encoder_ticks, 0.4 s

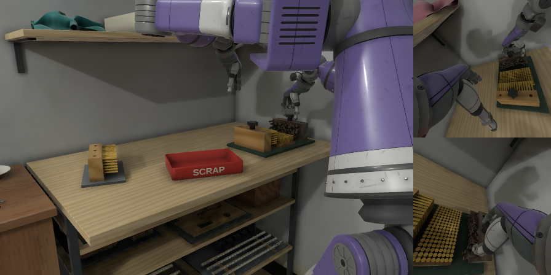R joints 71 17 -43 86 25 -78 29, 615 -59 914, 1 0 -100, 98 21 1, 39, tips 15 13 124, 16 90 125, 6 43 71, -10 40 63. L joints 124 59 -102 109 77 -52 30, 540 187 1030, 0 0 -100, -90 44 0, 96, tips 15 12 123, 21 -106 124, 4 -106 125, -13 -107 122. Torso joints 452. Base. Camera -598 416 1158, 96 -11 -26, -12 -99 -1
2852,2245,1561,3028,2338,1162,2376,39,15,13,124,16,90,125,6,43,71,-10,40,63,3460,2715,889,3283,2924,1455,2386,96,15,12,123,21,-106,124,4,-106,125,-13,-107,122,452,0,0,2048

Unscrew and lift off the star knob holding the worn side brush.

2815,2315,1592,3096,2372,1152,2357,33,15,13,124,17,77,125,6,43,74,-10,40,66,3459,2716,889,3280,2926,1457,2383,96,15,12,123,21,-106,124,4,-106,125,-13,-107,122,452,0,0,2048
